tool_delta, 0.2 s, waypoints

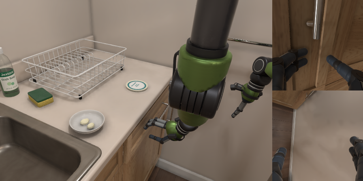R 504 501 786, -3 78 63, 21 -61 77, 126, tips 0 -75 146, 12 74 147, -12 74 147. L 92 599 654, -81 43 39, 39 90 -19, 38, tips 0 27 145, 12 -28 147, -12 -28 147. Camera 623, 2 51 86, 100 -5 0

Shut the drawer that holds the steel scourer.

R500500500501500499500t500500500i500500500m500500500 L500491517500500500500t500501500i500500501m500501499
